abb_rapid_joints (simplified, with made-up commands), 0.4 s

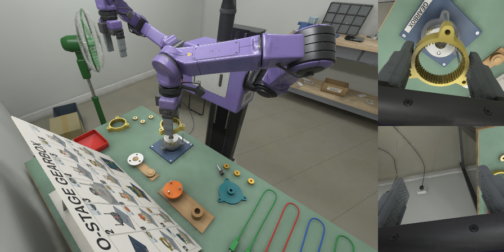R joints 166 72 51 112 6 -153 103, 363 -349 241, 0 0 -100, 0 100 0, 94. L joints 136 27 59 105 -24 -91 29, 446 79 112, 0 0 -100, 86 50 0, 71. Torso joints 630. Camera 770 424 501, -59 -49 -64, -66 75 3
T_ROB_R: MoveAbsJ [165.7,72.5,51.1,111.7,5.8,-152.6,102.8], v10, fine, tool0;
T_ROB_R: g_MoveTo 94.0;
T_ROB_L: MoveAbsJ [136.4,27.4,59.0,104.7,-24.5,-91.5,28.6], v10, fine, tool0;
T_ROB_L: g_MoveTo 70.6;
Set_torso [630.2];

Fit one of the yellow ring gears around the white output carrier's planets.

T_ROB_L: MoveAbsJ [135.4,27.3,58.5,105.5,-26.4,-89.6,28.3], v30, fine, tool0;
T_ROB_L: g_MoveTo 60.7;
